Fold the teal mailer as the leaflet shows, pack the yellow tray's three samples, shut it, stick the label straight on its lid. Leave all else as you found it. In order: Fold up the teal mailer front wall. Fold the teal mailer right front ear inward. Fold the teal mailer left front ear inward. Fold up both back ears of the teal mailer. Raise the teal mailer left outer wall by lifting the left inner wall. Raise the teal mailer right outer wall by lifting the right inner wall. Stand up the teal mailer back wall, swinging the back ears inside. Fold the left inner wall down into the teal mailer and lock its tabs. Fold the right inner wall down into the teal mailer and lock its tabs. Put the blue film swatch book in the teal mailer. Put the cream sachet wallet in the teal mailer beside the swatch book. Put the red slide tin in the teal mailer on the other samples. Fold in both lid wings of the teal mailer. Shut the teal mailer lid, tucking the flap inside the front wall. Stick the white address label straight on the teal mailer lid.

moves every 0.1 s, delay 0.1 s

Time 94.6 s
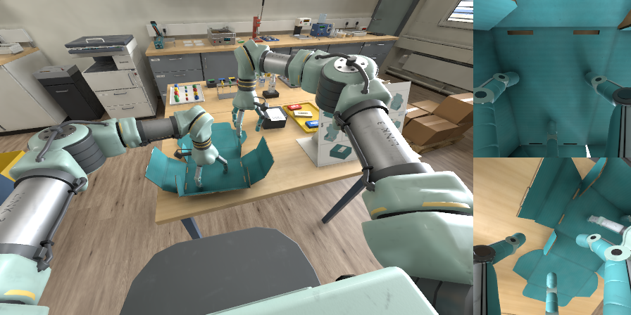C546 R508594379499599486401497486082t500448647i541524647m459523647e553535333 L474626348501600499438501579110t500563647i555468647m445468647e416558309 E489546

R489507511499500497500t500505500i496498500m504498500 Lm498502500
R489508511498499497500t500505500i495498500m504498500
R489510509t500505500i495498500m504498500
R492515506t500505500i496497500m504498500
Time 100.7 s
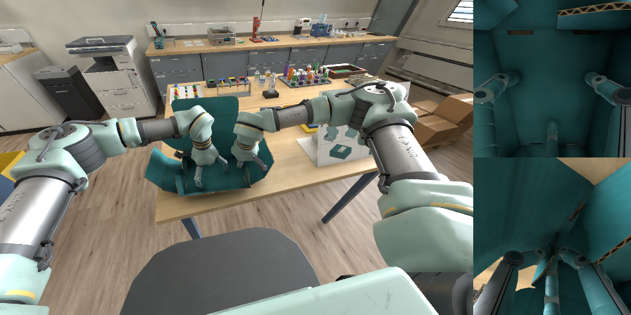C546 R507618358494593535401500485000t500490646i504503646m495503645e578546331 L473626347502600499437502578109t500564647i553469647m445469648e414558308 E489546

L498429499502489487500t500499500i501500500m501500499
L498424498501489487500i506499499
L496425497501489487500m500499499
L486433493500489487500i504499499
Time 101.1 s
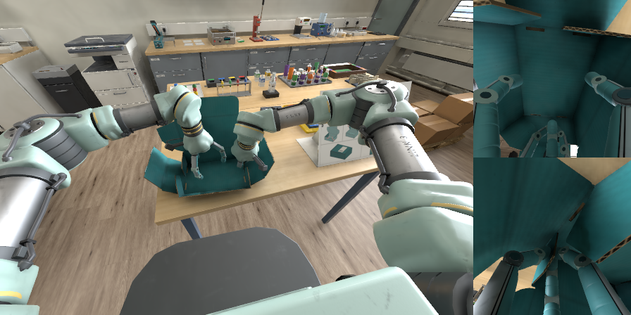C546 R507618357495593535401500485000t500490646i504503646m495503645e578546331 L473605347515599502429510570107t500563647i552470648m446469647e407550304 E489546

L472445487500489486500i502499499
L455464480500489486500
L442481474501489486500
L434493470501489487500
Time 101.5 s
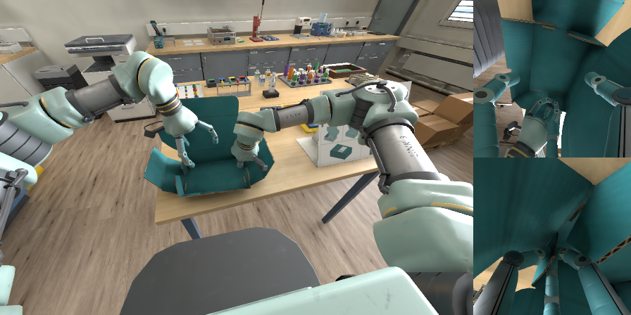C546 R507618357494593535401500485000t500490646i504503646m495503645e578546331 L465588343529595505423520561110t500563647i554469647m446468647e392548295 E489546

L432498468500489487500
L432500468500490487500
L432500469500490487500
L432500469500490487500
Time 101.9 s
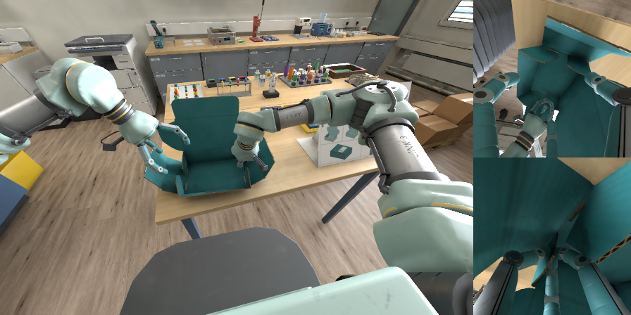C546 R507618357495594535401500485000t500490646i504503646m495503645e579546331 L444588334542590510420531552110t500563647i554469646m446468647e372555275 E489546

L432501469500489487500
L434507469500489487500
L440513472500490487500
L457513480500493491500
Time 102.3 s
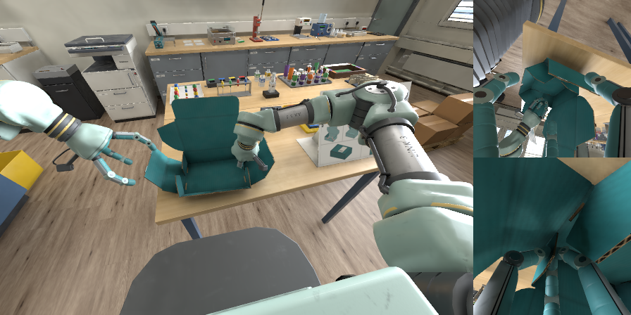C546 R507618357495593535401500485000t500490646i504502646m495503645e579546331 L423589325553583516420543542110t500563647i554469646m446468647e361560252 E489546

L477508489
hold
L500500499500499500500
hold
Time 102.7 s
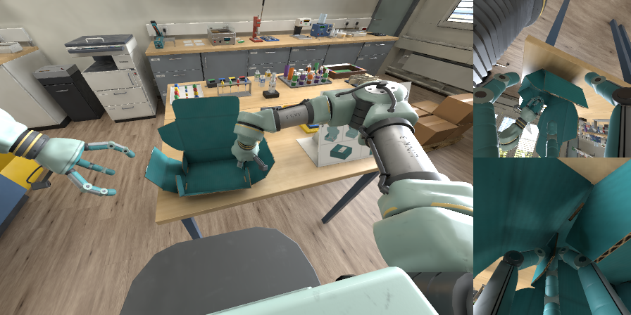C546 R508618357495594535401500485000t500490646i504503646m495503645e579546331 L415591321558580519421548539110t500563647i554469646m446468647e359561245 E489546

hold
hold
Lt500501500i501499500m499500500
Lt500506501i505497501m495497501
Lt500511501i511494501m489494501
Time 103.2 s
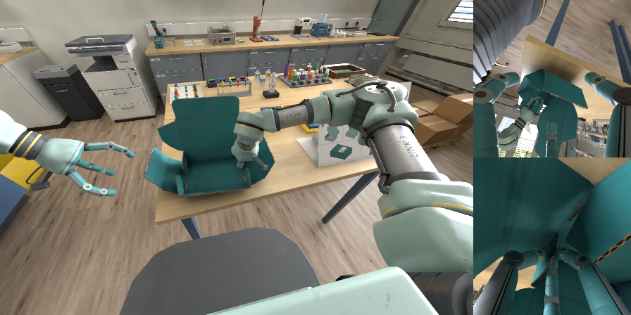C546 R507618357495594535401500485000t500490646i504503646m495503645e579546331 L414592321558580519421548538111t500564647i555468647m445468647e359561245 E489546

Lt500514500i514492500m486492500
Lt500513499i511494499m489494499
Lt500509499
Ri476486480m523487481
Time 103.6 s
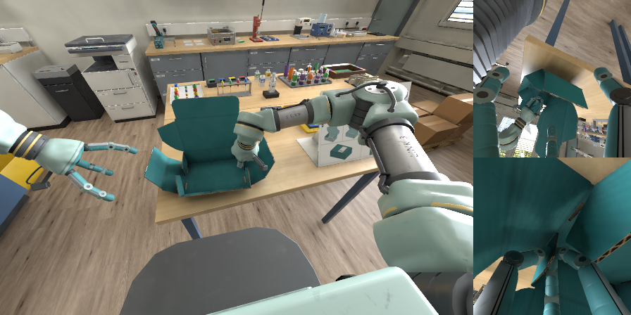C546 R507618357495594535401500485000t500490646i504503646m495503645e579546331 L414592321558580519421548538142t500581647i570460647m430459647e359561245 E489546

Ri477486480 Lt500500499
Ri478486480m522487481 Lt500499500
L501502500t500491500i492504500m508504500
Ri477486480m523487481 L501509500t500487500i489506500m511506500
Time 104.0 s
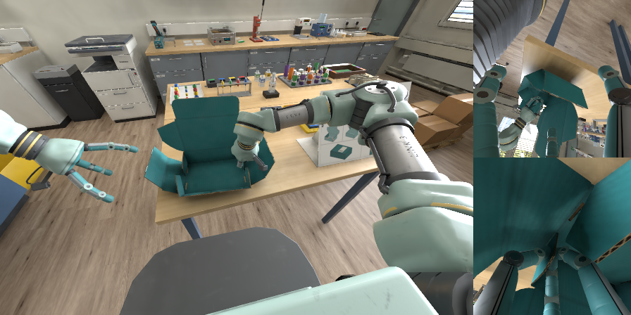C546 R507618357495594535401500485000t500490646i504503645m494503645e579546331 L414592321558580519421548538142t500582646i571459646m429459647e359561245 E489546

L501516499t500488500i490506500m510505500
L501521499t500492500i490506500m509505500
L501522499t500494500i496502500m503502500
L502523500t500496500i496502500m503502500
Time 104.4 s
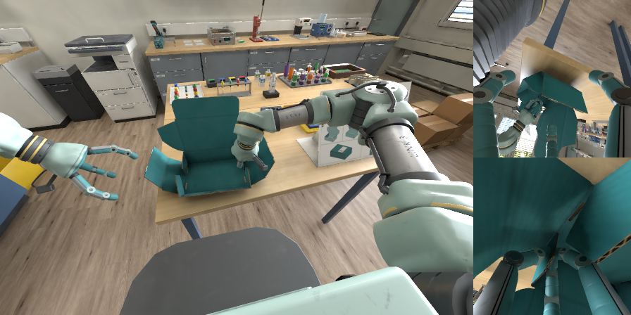C546 R507618357495594535401500485000t500490645i504503645m494503645e579546331 L414597321558580519421548538117t500567647i557467647m443467647e359563244 E489546

Ri476486481m524487482 L501522500t500501500m501501500
L501522499t500498501i488507500m511507500
L501522499t500500499i499501500m502501500
Ri476486480 L501523499t500494500i494504500m506504500
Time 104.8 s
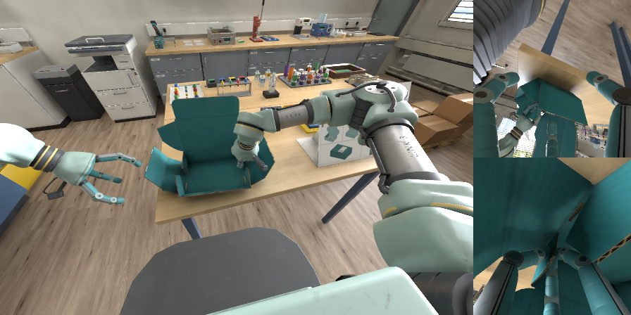C546 R507618357495594535401500485000t500490645i504503645m494503645e579546331 L414604321558580519421548538105t500564647i550471647m449470647e359566243 E489546

L501523500t500499500i505497500m497498500
L501522500
L501522500t500501500
L501522499
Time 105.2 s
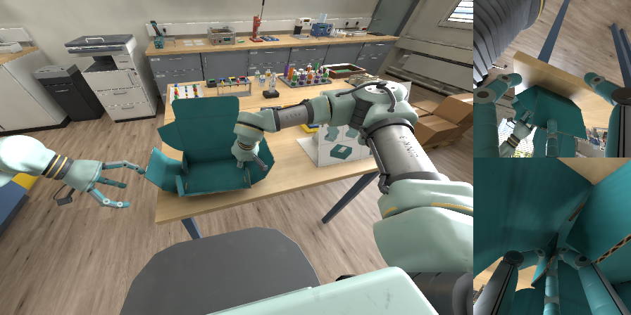C546 R507618357495594535401500485000t500490645i504503645m494503645e579546331 L414612321558580519421548538107t500563647i553469647m447469647e359568243 E489546

L501518499
L501511499
hold
hold
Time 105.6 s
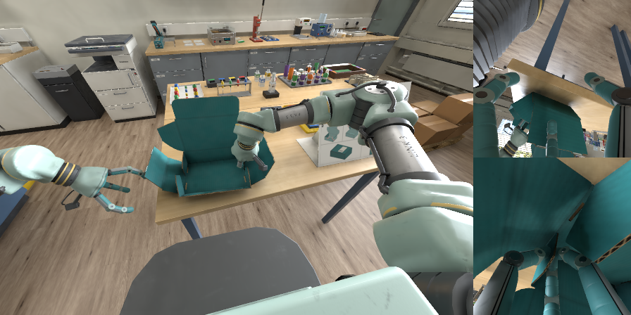C546 R507618357495594535401500485000t500490645i504503645m494503645e579546331 L414617321558580519421548538109t500562647i554469647m446469647e359570243 E489546

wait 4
L502499499
hold
hold
hold
L511497501501499498500
L521496502502498496500
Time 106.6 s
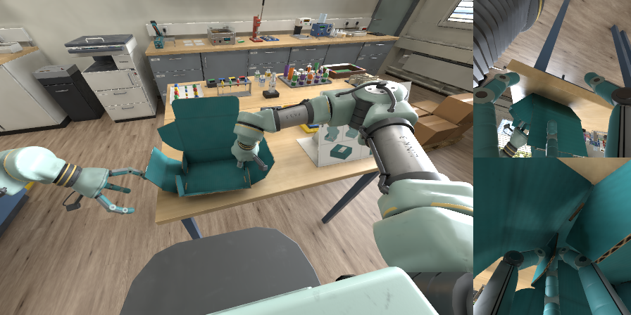C546 R507618357495594535401500485000t500490645i504503645m494503645e579546331 L415618321558579519421548538109t500562647i554469647m446469647e359570242 E489546

L530494502502497494500
L533494502502496493500
L534495502503494493500
L534496502504492493500
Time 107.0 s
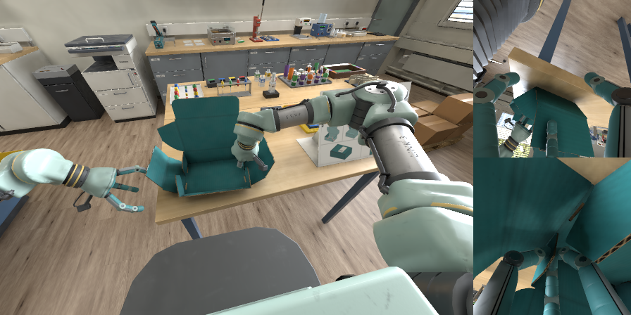C546 R507618357495594535401500485000t500490645i504503645m494503645e579546331 L424616322562575523423553536109t500562647i554469647m446469647e360572243 E489546

L534496502505490493500
L534496501505489493500
L535496500505488493500m499498499e501507499
L536497501506487493500m498497499
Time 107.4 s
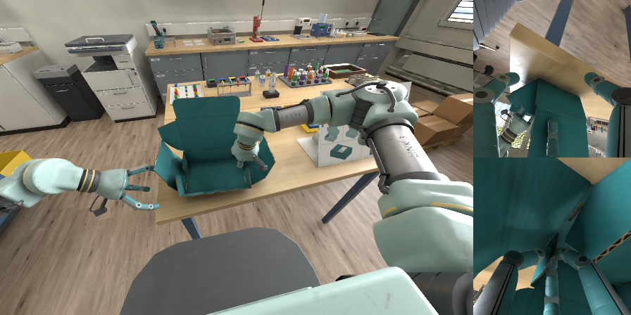C546 R508618357495594535401500485000t500490645i504503645m494503645e579546331 L434615323564568535423557530107t500562647i554469647m447472647e361575242 E489546

L537498501507486495500m498496499
L535499501507485496500m498495500
L527498500506489497500m498495500
Lm498494500
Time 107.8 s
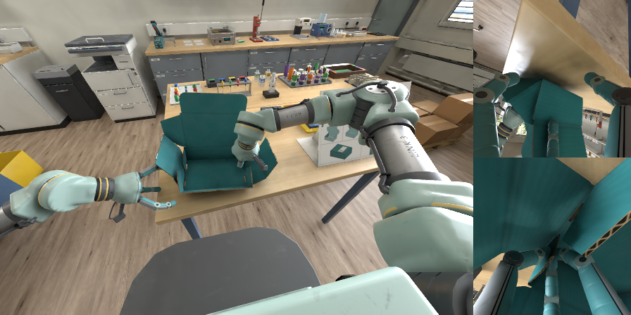C546 R508618357495594535401500485000t500489646i504503645m494502645e579546331 L444614324561562549422559522108t500562647i554469647m446471646e361578243 E489546

L508499500
Lm500494500
hold
Lm501494500
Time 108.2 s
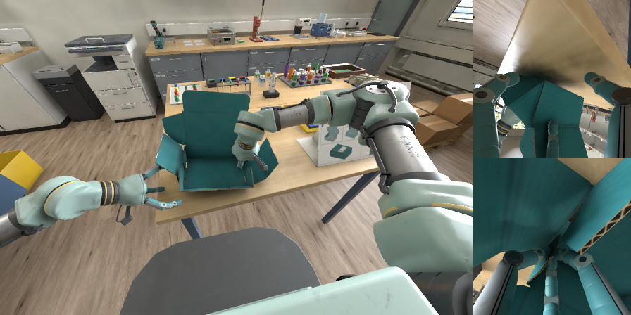C546 R508618357495594535401500486000t500489646i504503645m494502645e579546331 L446614324561560552423560521109t500562647i554469647m445470646e361579243 E489546

L502500500m501494500
L496500500498504502500m501494500
L487500499495509503500m502494500
L478500499494513504500m502494500
L474499498494514505500
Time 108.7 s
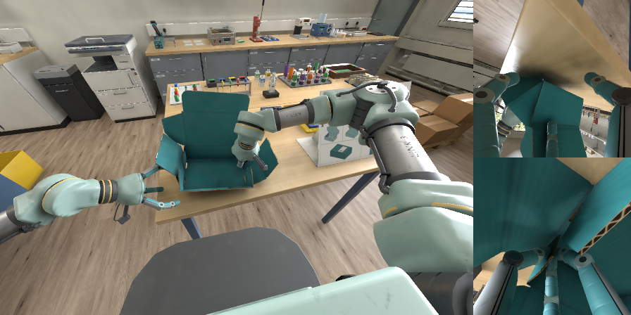C546 R508618357495594535401500485000t500489646i504503645m494502645e579546331 L442615324563563546423559524110t500562647i554469647m445467646e361577243 E489546

L473499498495513505500
L473500498495512505500
L472500498495512506500m500499500
L473501499496511506500
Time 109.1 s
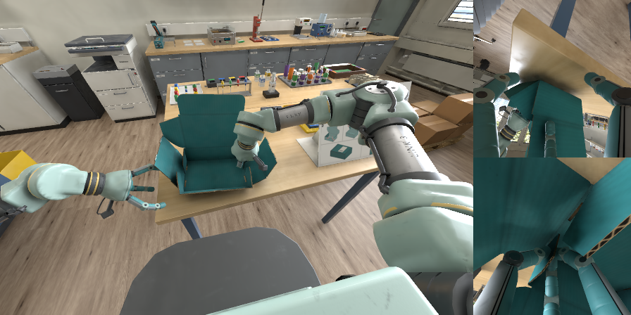C546 R507618357495594535401500485000t500490645i504503645m494503645e579546331 L434615323565569533424557531110t500562647i554469647m447465646e360574243 E489546

L473501498496510507500
L474501498497508507500m499501500
Rt500518489 L474501497497507507500
L474502497497505507500m499503500
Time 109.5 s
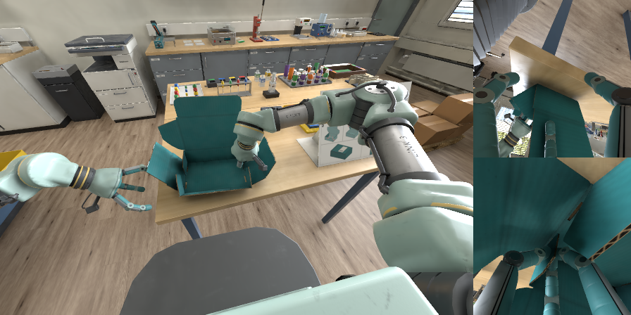C546 R507618357495594535401500485000t500490645i504503645m494503645e579546331 L425616322563574524423553536109t500562647i554469647m447466647e360571243 E489546

L474502497498504506500
L474503497498503506500
R503506499 L479502498498502505500m500501500
L488501498
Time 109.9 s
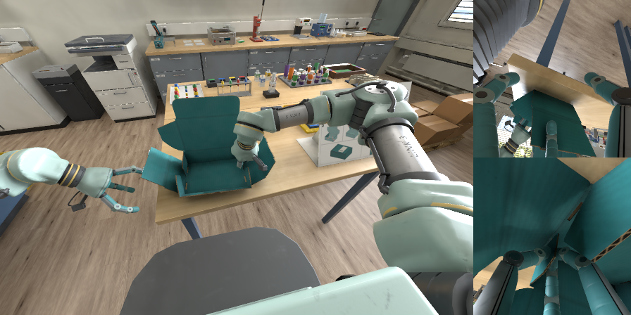C546 R507618357495594535401500485000t500490645i504503645m494503645e579546331 L416617321559579520422549538109t500562647i554469647m446468647e360570243 E489546

hold
hold
hold
L508497500501500499500
L516496501502499497500
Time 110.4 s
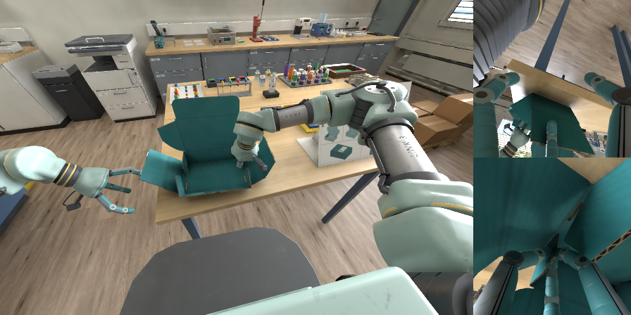C546 R507618357495594535401500485000t500490645i504503645m494503645e579546331 L415617321558579519421548538109t500562647i554469647m446469647e360569243 E489546

R503503500e497500501 L523496501502498496500
R503501500e499497500 L525496501502497495500
R503498501 L525496501501497495500e501503503
R502496501 L525496501502497495500
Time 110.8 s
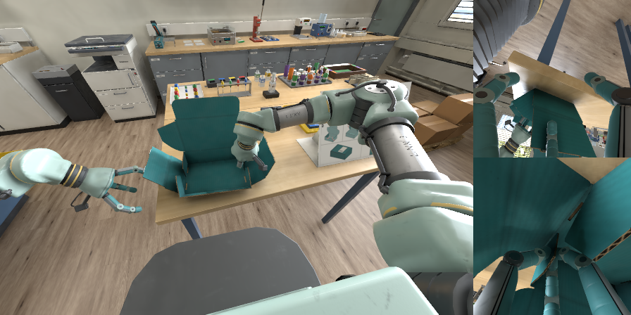C546 R507618357495594534401500485000t500490645i504503645m494503645e579544331 L422616321561576522423551537109t500562647i554469647m446469647e360571243 E489546

R501496501m524486481 L522495500502496495500
L519496500502495496500
L517497499502495496500
L516498500502495497500
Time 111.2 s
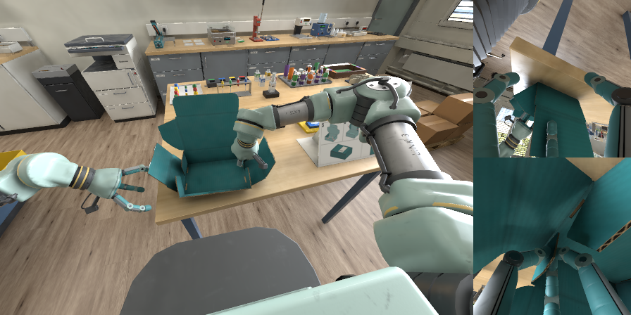C546 R507617357495594534401500485000t500490645i504503645m494503645e578544330 L428615322563573526423554535109t500562647i554469647m446469647e360571243 E489546

L516498500503495497500
L516498500503495496500
L516497499503495496500
L515498499502495496500
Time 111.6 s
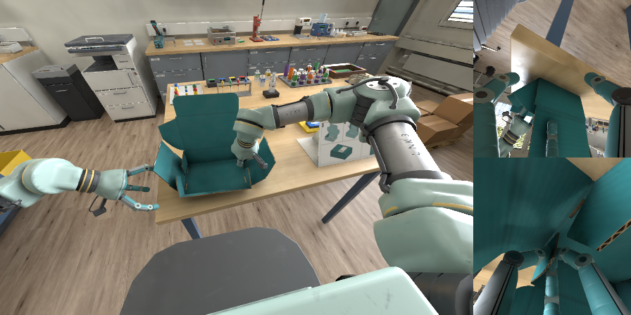C546 R507617357495594534401500485000t500490645i504503645m494503645e578544331 L433615322565569532424557532109t500562647i554469647m446469647e360573242 E489546

L512498499
hold
Lm499499500
hold
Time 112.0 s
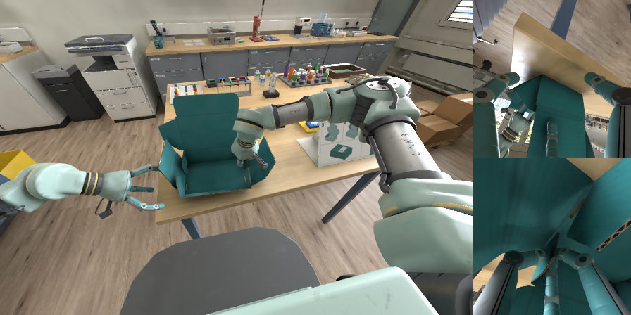C546 R507617358495594534401500485000t500490645i504503645m494503645e578544331 L436615322565567535424558530109t500562647i554469647m446469647e360574242 E489546

hold
L508498500501497499500
L515498500502494499500
L522497500504491498500
L524498500505490498500
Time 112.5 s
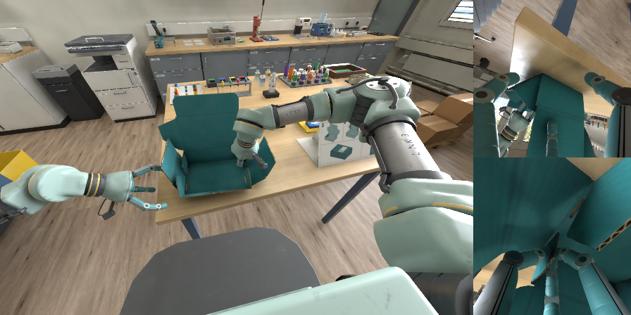C546 R507617357495594534401500485000t500490645i504503645m494503645e578544331 L439615322564566539424558527109t500562647i554469647m446469647e360575242 E489546

R502502499 L525498500505489497500
R502505498 L524499501506489497500t500497500i497502500m502500500
R502507498 L522498502506491498500t500494500i493504501m507504501
R502508498 L519497504506495499500t500487500i484509500m516509500
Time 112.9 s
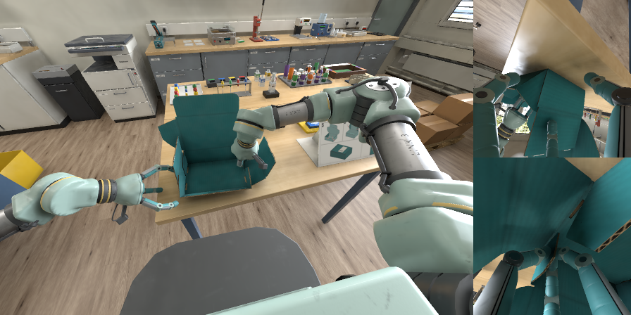C546 R507618357495594534401500485000t500490645i504503645m494503645e578544331 L446615323561561550422559522103t500559647i551470647m448471647e361578243 E489546

L515496505505498500500t500481499i476514498m525514498
L511496506503501500500t500481498i477513496m525513496
R502505500 L509496507502502501500t500505500i508495500m493493500
L506496507502503501500t500506501i511494501m489490502
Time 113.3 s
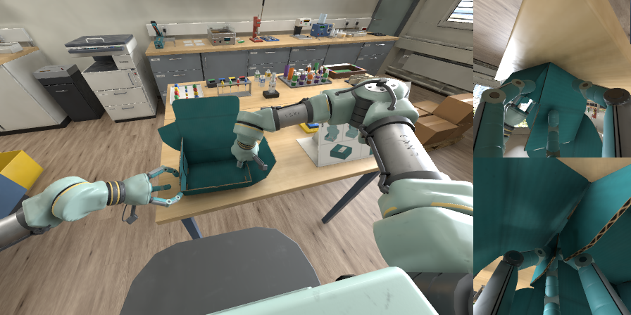C546 R507618357495594535401500485000t500490645i504503645m494503645e578545331 L449613325561559554422558524060t500542646i533481646m470485644e363581246 E489546

L506496507501503502500t500509501i514492501m481485502
L506496507501504502500t500500499i502499500
L507496508501504502500m489489501
L507496508501504502500t500496500i497502500m497495501
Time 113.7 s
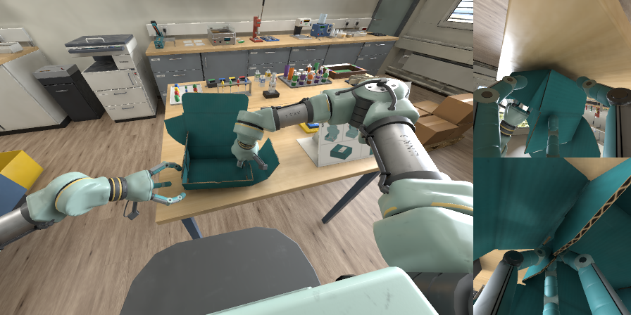C546 R508618358495594535401500486000t500490645i502504645m493501645e579545331 L450612327561558553422557527083t500549646i543475647m456477646e364581248 E489546

L507496508501504503500t500498500i497502499m505500500
L508496508500505503500t500495500i493504499m510503500
L508496508500505504500m508501500
L508495508500505504500
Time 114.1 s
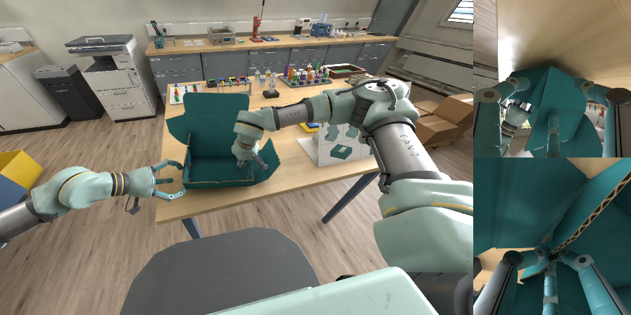C546 R508618358495594535401500485000t500490645i502504645m493501645e579544331 L451611330562559551422555531066t500544646i538479646m468485644e364580251 E489546

L507495507500504504500e504494516
L507495507500504504500
L506496505
hold
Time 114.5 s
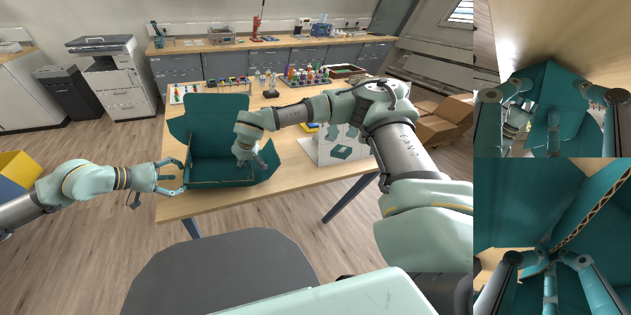C546 R508618358495594535401501486000t500490645i501504645m492501645e579544331 L452610332562561549422552534062t500543646i537480646m471487643e365578255 E489546

Ri479484481 L505499502
L505499501500501501500
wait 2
L501502498500496496500m494493503
L498504496500492491500t500501500i501498500m492492503
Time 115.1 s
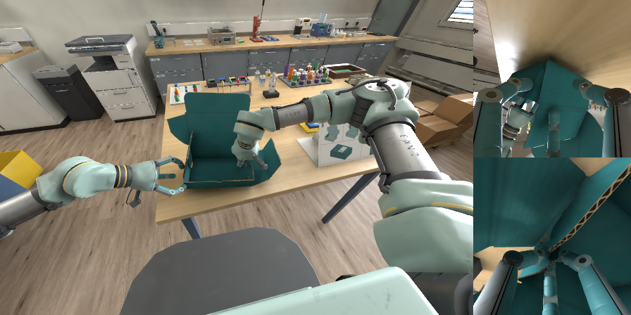C546 R508618358496594535401501486000t500489645i501504645m492500645e579544331 L452610332562561549422552534062t500543646i537480646m472488643e365578255 E489546

L496507494500488486500t500502500i502498500m490490503
L494507493500486485500t500503501i503497501m490491503
L493506492501486485500t500505500i504497500m488490502
L492506492501487486500t500503500i503498500m491493501
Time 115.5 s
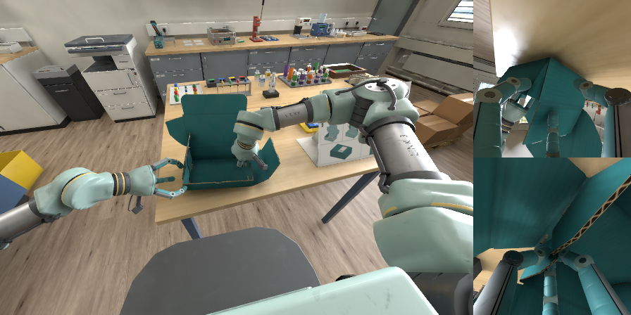C546 R507618358495594535401500485000t500490645i502504645m493501645e578544331 L451612330563553557426562525074t500546647i540477647m462479646e364583246 E489546

L494504495501491490500t500505500i504497500
L497502498i504498500m498499500
L500500501t500505500i505497500m497499500
L500500502t500504500
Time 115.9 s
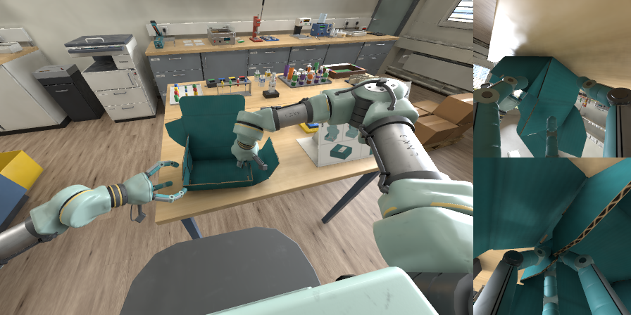C546 R508618358495594535401501485000t500490645i502504645m493501645e578545331 L449613329563545563431570518086t500551647i544475646m455474647e363586241 E489546

L501500502t500505500i504498500m496498500
L501499502500501500500i503498500
L501499502t500505500i504497500m496497500
Li503498500m497498500
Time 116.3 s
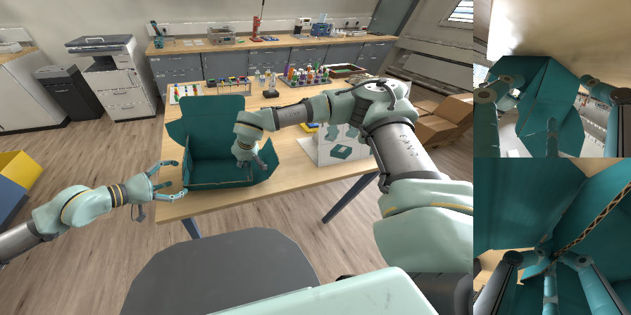C546 R508618358495594535401501485000t500490645i502504645m493501645e578545331 L449613330563545563431570519096t500556647i548472647m452472647e364586242 E489546

L500500502500501501500t500505500i505498500m495497500
Lt500503500i503499500m497499500
L500500502t500505500i505497500m495497500
hold
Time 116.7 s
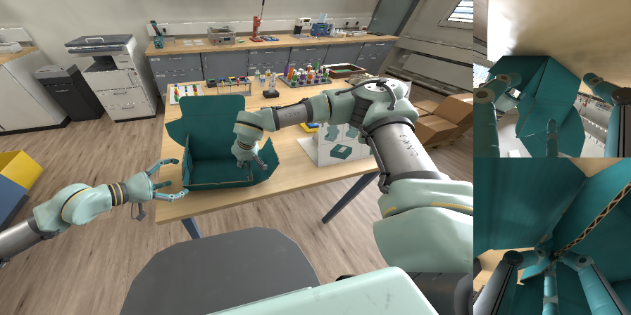C546 R508618358495594535401501485000t500490645i502504645m493501645e578545331 L448613331563546563431569519106t500561647i553470647m447470647e364586242 E489546

L501499501501500500500
hold
hold
hold
